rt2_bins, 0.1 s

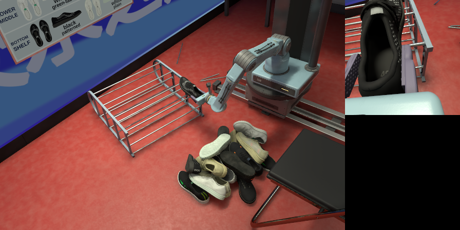R 499 -282 306, -30 -95 -12, -95 29 9, 61. Base. Camera 1730 758 1593, -50 -55 -67, -66 74 -10

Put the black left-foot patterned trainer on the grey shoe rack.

0 126 148 125 128 125 110 68 128 128 128
